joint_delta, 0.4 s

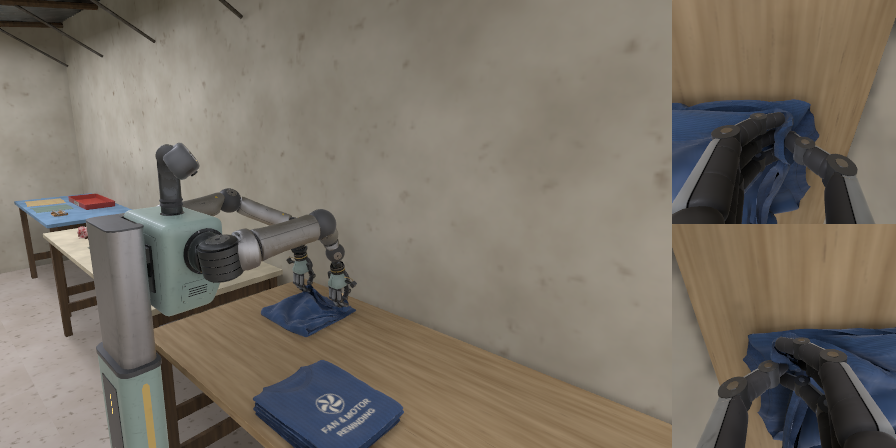R joints 99 8 -126 64 -55 13 -30, 696 -99 65, 20 0 -98, -98 -1 -20, 0, tips 0 -2 142, 23 0 143, 0 15 148, -23 -1 143. L joints 100 12 -127 66 -54 12 -31, 699 126 66, 22 -1 -98, 98 -1 22, 4, tips 0 8 142, 23 -8 144, 0 -14 146, -23 -9 144. Torso joints 722. Base. Camera -477 -1200 804, 69 68 -24, 70 -71 1

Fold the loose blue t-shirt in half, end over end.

R505515511548496475522500t500512494i500499499m500485495r500500500 L508529508559498471518496t500489494i500504498m500509497r500504498 B515495500
